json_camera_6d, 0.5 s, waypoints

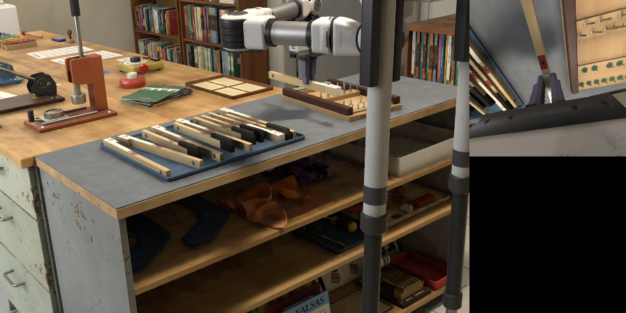R 225 -233 1947, 5 94 33, 85 -21 48, 12. Camera 573, -5 -94 -34
{"arm": {"position": [0.225, -0.233, 1.947], "rotation": [-0.522, -0.252, 0.815, 0.851, -0.214, 0.479], "gripper": 0.012}}

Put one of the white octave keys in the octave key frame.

{"arm": {"position": [0.294, -0.245, 2.001], "rotation": [-0.518, -0.257, 0.816, 0.854, -0.217, 0.474], "gripper": 0.000}}
